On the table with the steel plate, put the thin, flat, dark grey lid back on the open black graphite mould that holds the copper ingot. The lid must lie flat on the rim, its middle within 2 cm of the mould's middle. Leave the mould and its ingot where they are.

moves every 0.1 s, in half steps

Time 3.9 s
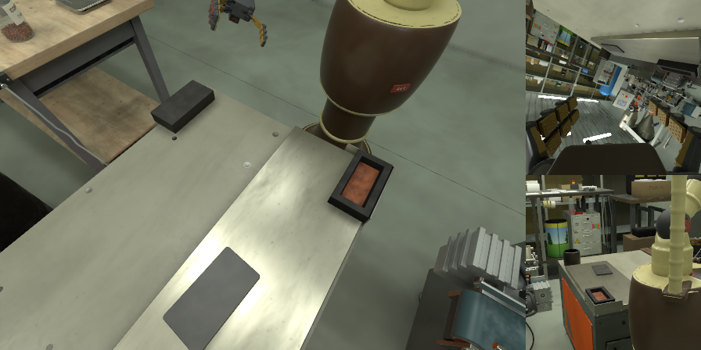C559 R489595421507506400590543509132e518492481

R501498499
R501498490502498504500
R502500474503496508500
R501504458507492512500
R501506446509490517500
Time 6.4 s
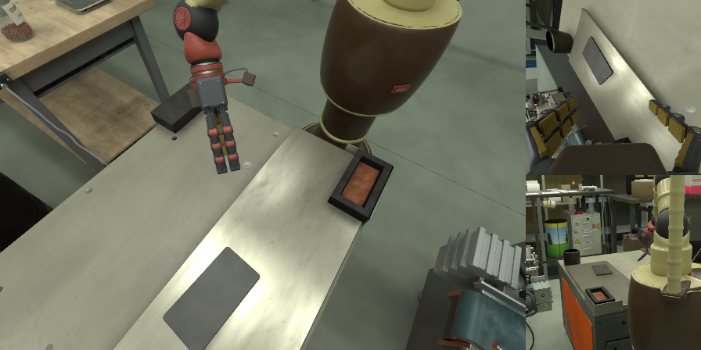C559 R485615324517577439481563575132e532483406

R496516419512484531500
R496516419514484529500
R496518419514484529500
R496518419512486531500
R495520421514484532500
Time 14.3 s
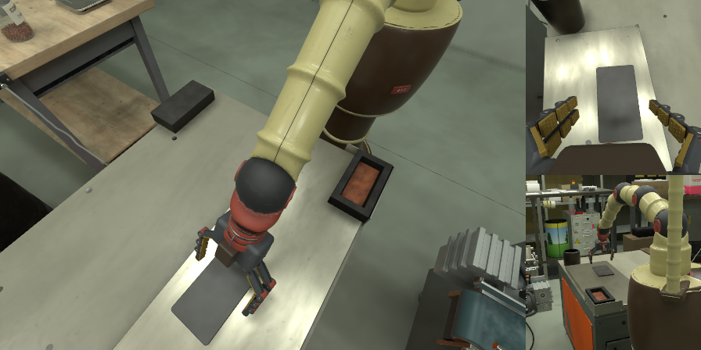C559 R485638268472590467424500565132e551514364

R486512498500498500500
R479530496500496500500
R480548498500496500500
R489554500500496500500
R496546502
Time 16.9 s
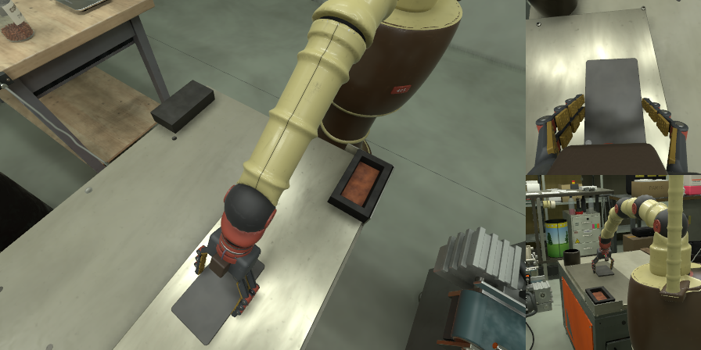C559 R480654267474591467422500562111e548533363

R506456505
R510434507
R517426514
R526434522500500500500
R526452519
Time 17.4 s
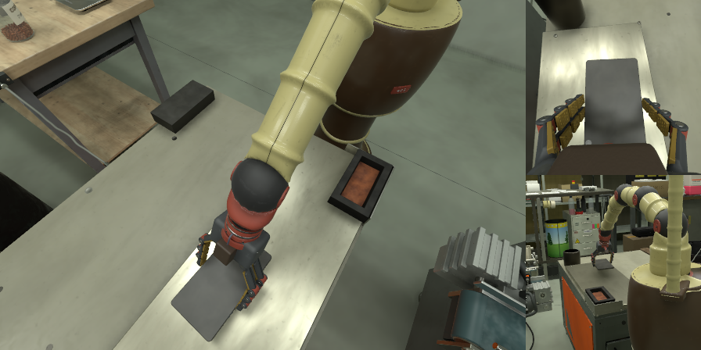C559 R485640270474590466421500562111e550516364

R516476512
hold
hold
hold
hold
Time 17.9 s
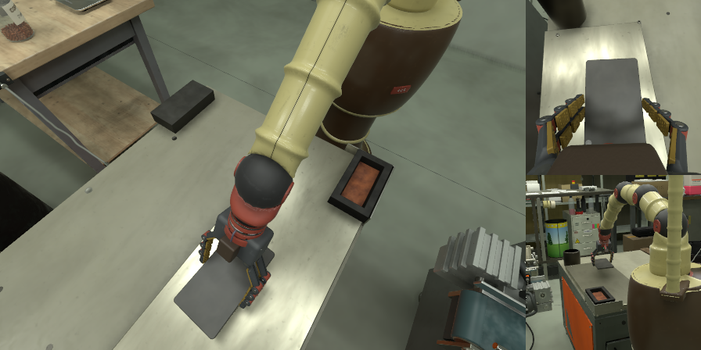C559 R485639270474591467422500562111e551513365

hold
R503488503
hold
hold
hold
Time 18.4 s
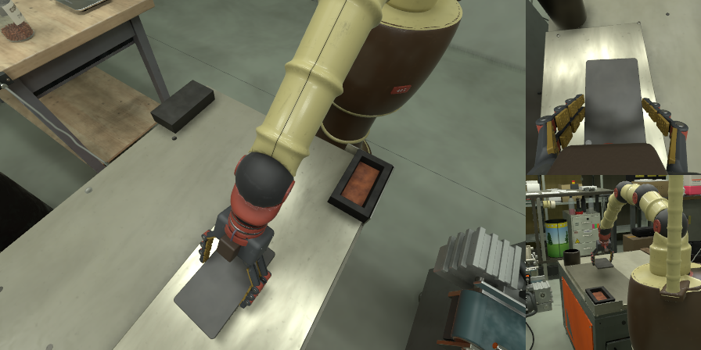C559 R486638270474591467422500562111e551513365

R516488512
R535484524
R549482535
R561482543
R574484550
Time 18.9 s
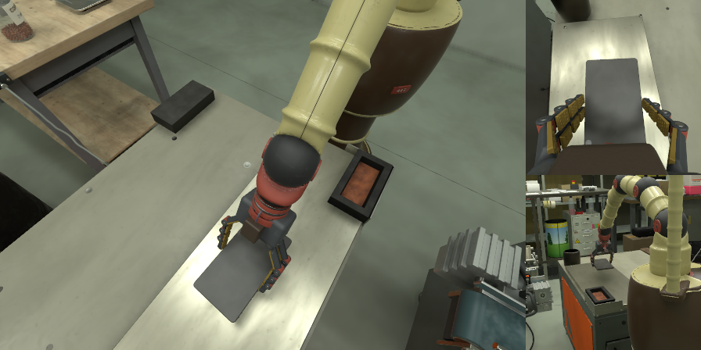C559 R497636278473590466422500562111e555502367

R582486555
R587488562
R591488564
R591488564
R590490562501498499500
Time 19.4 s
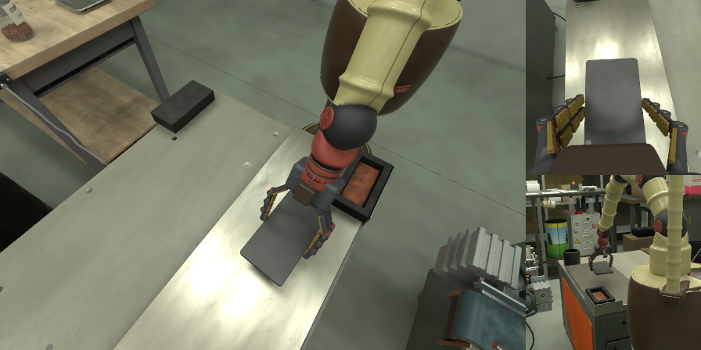C559 R521634295474590466421500562111e567488374

R588492564
R588494564501498499500
R591496564
R593498565501496499500
R594500566
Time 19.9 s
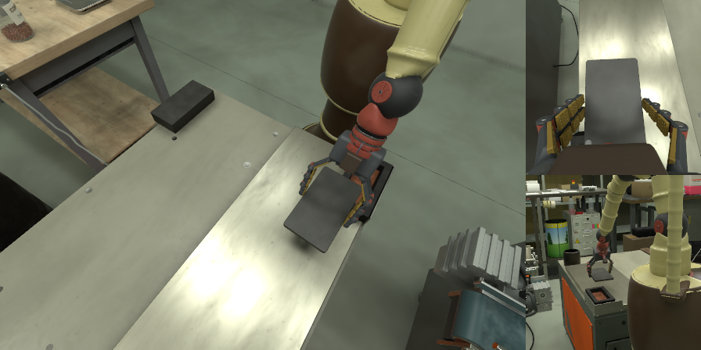C559 R545634312475591466420500560111e583485390

R593498565500498500500
R591500564500498500500
R591504564501496499500e547500549
R582508558
R572508551501498499500e533500529
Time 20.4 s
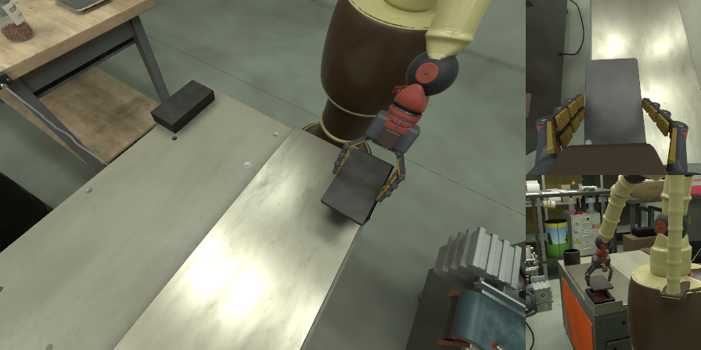C559 R568636328475591466419500558111e598487408

R559508542500498500500e526498513
R546510532e518498501
R533514523501498499500e510502490
R520512514e502502483
R509506508
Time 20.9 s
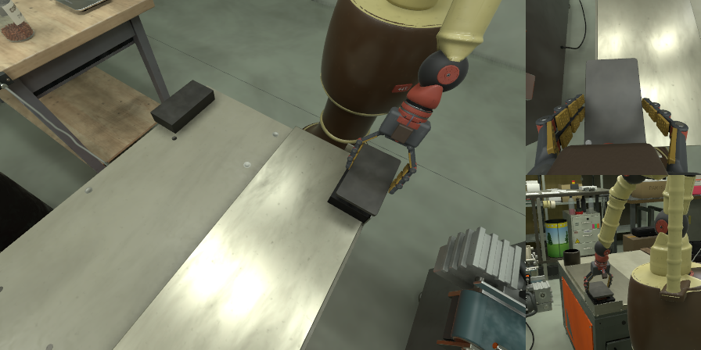C559 R578640335476591466418500557111e603487410

R502498504
hold
hold
hold
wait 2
R499498501
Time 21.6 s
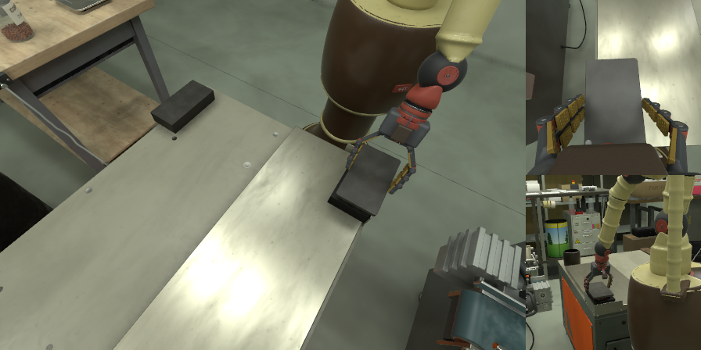C559 R578640335476591466418500557111e603487410

hold
R499496501
hold
R500494503
hold
R499500507
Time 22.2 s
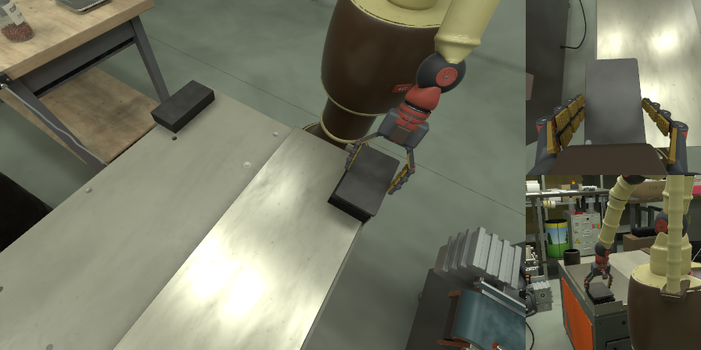C559 R577641335476591466418500557111e603487410

R496504510499500501500
R496510510
R497510506
R499508504
R500506503
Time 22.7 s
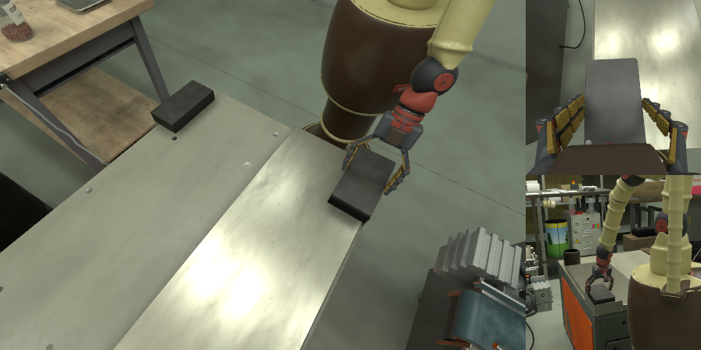C559 R576644336476591465418500557111e602489408

hold
R501498501
hold
hold
R500500503499500499520
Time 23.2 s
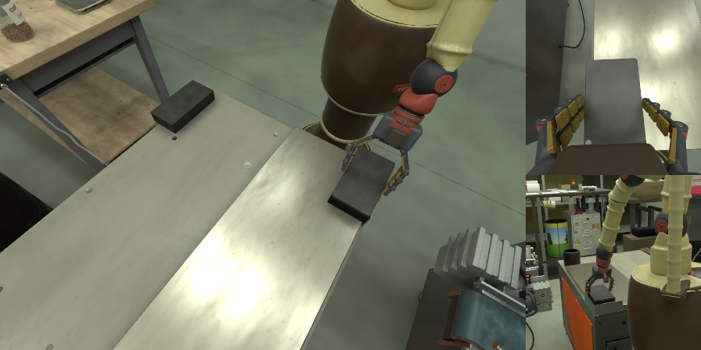C559 R576645336475591466418499557111e602489407

hold
hold
hold
hold
hold
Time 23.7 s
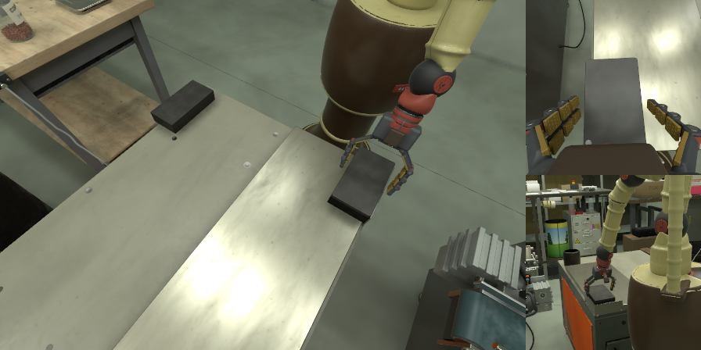C559 R576645336476591465418500557131e602490407

hold
hold
R501490501
R501472501
R503450506
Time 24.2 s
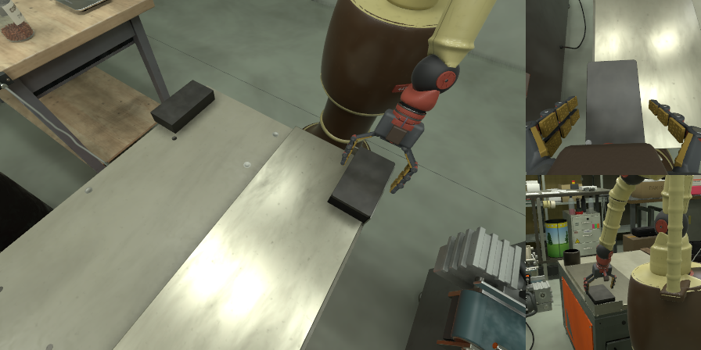C559 R577642336476590465418500557132e602488408

R506432511
R510424518
R515422522
R515432525
R513450521
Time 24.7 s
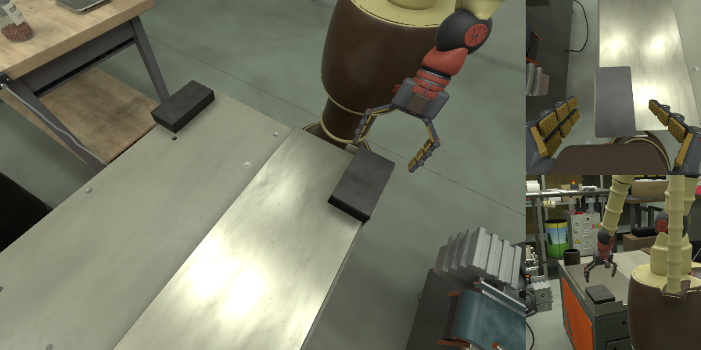C559 R580623341476590464418500557132e604470415

R510470515
R504486507
hold
R497498503
hold
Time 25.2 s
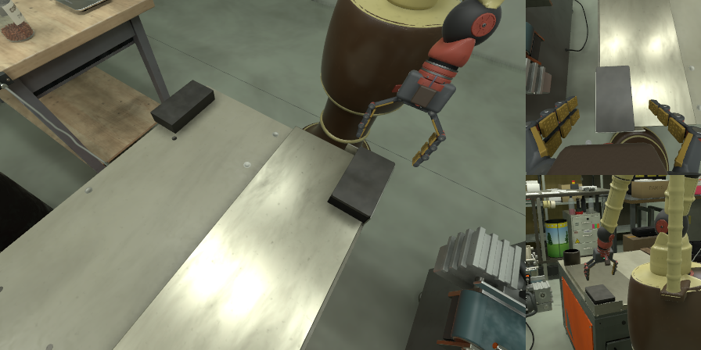C559 R581620342476591465418500557132e605466416

hold
hold
hold
hold
hold
